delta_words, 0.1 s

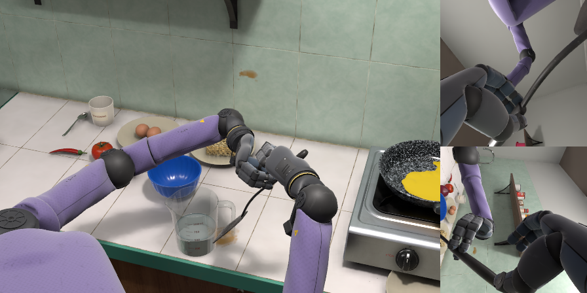R 107 800 1071, 25 48 84, -75 -45 49, 46, tips 17 9 106, 26 71 107, 7 71 107. L 86 889 1137, 80 23 -55, 49 27 83, 11, tips 17 -26 105, 26 -53 106, 7 -53 106. Camera 1181, -2 57 82, 100 3 0

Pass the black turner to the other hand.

R right 5 down 7 away 10 tipaway 2 ccw 1 tipleft 2 open 1t500500500i500500500m500500500 L right 0 close 11t503467483i500525485m500513493
